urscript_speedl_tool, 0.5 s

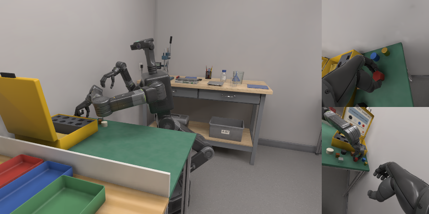R -432 325 1644, -14 96 -23, -72 -26 -64, 48, tips 15 15 124, 21 78 125, 4 79 125, -13 79 121, -27 81 109. L -544 498 1358, 0 100 0, 99 0 17, 26, tips 15 -25 124, 24 -66 125, 7 -66 125, -10 -41 58, -21 -40 52. Base. Camera 1307, 1 29 96, 100 -2 0

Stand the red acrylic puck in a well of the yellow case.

speedl(in_tool([0.000, 0.000, 0.000, 0.00, 0.00, 0.00]), a=5) # right
rq_move(126) # right
set_thumb([0.000, 0.000, 0.000]) # right
set_index([0.000, 0.000, 0.000]) # right
set_middle([0.000, 0.000, 0.000]) # right
set_ring([0.000, 0.000, 0.000]) # right
set_little([0.000, 0.000, 0.000]) # right
speedl(in_tool([-0.002, -0.002, -0.028, 0.00, 0.00, 0.00]), a=5) # left
rq_move(224) # left
set_thumb([0.000, 0.000, 0.000]) # left
set_index([0.000, 0.000, 0.000]) # left
set_middle([0.000, 0.000, 0.000]) # left
set_ring([-0.002, -0.002, -0.002]) # left
set_little([-0.001, -0.002, 0.000]) # left
set_base([0.000, 0.000, 0.000])
